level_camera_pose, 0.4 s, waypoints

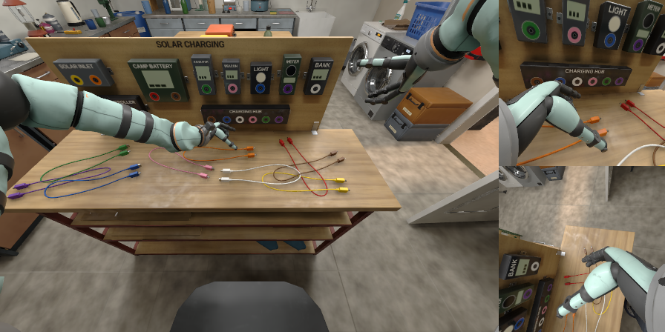R 273 170 397, -54 46 71, 64 77 0, 81, tips 13 -10 103, 18 89 104, 3 90 105. L -56 391 458, 78 62 9, 12 -1 -99, 60, tips 13 10 103, 13 -88 104, 5 -37 62. Base. Head 0 42. Camera 499, 0 77 64, 100 0 0
R568542349446546571564577500081t500500500i500500500m500500500 L486598365578562509512499401060t500500500i500500500m500500500 B500500500 E500500

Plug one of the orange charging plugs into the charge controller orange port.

R568542349446545571564577500081 L486608364578562510512500401036t500481501i500516501
